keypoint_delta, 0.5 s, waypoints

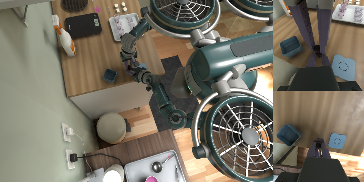R -1 877 473, 0 100 -1, 93 0 36, 17. L 3 915 468, -52 65 56, 73 0 68, 17. Camera 954, 5 94 35, 100 -5 0

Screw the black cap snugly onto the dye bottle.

R501501500515500509485500492 L499500499486500488511500511
